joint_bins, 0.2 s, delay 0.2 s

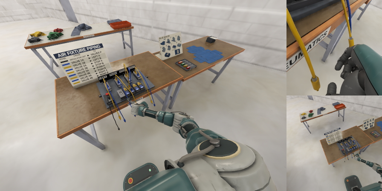R joints 31 26 -60 72 -1 -76 125, 576 -202 790, 26 7 -96, 37 -93 3, 15, tips 17 26 106, 17 68 107, 6 43 74, -10 40 66, -21 39 60. Torso joints 846. Base. Head -23 50. Camera 125 -33 1562, 59 -25 -77, -39 -92 0

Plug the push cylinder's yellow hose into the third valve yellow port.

128 128 128 129 128 128 128 39 128 128 128 128 128 128 128 128 128 128 128 128 128 128 128 128 128 128 128 128 128
